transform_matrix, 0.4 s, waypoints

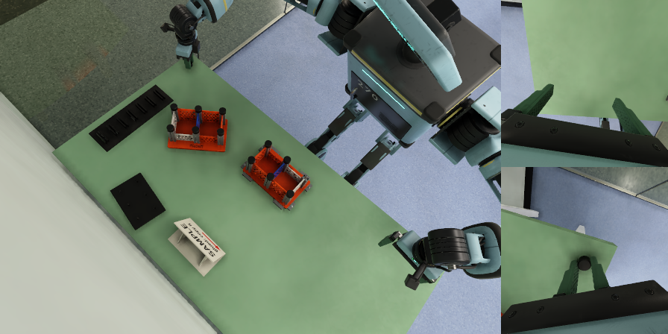R 463 -602 16, -1 -1 -100, -78 -63 1, 23. L 439 385 152, 0 0 -100, 0 -100 0, 110. Base. Camera 886 181 1028, -31 -27 -91, -78 62 8
right matrix: 0.629 -0.777 -0.007 0.463 -0.777 -0.629 -0.009 -0.602 0.003 0.011 -1.000 0.016; gripper: 0.023
left matrix: 1.000 0.001 0.001 0.439 0.001 -1.000 -0.001 0.385 0.001 0.001 -1.000 0.152; gripper: 0.110
base: 0.000 0.000 0.000

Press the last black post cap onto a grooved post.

right matrix: 0.629 -0.777 -0.006 0.463 -0.777 -0.629 -0.009 -0.597 0.003 0.011 -1.000 0.039; gripper: 0.000
